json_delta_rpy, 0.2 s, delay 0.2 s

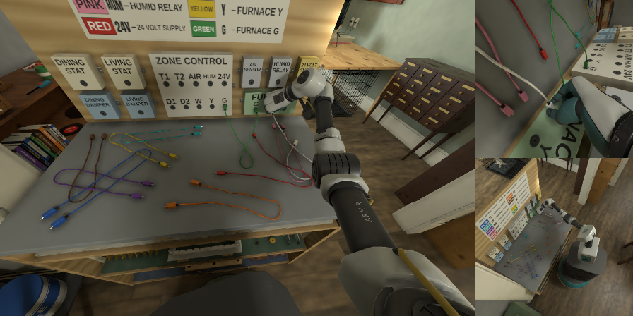R 721 -386 927, 63 -30 -72, 16 95 -26, 1, tips 16 36 125, 16 58 126, 7 45 63, -10 43 56, -22 42 51. Base. Head -17 39. Camera 147 -30 1316, 64 -23 -74, -29 -96 4

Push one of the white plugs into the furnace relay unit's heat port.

{"arm": {"position": {"x": 3.0, "y": -0.9, "z": 0.6}, "rotation": {"roll": 0.0, "pitch": 0.0, "yaw": 0.4}, "grip": 0.00, "thumb": {"thumb_x": 0.2, "thumb_y": 1.1, "thumb_z": -1.0}, "index": {"index_x": 1.0, "index_y": -1.3, "index_z": -1.1}}}
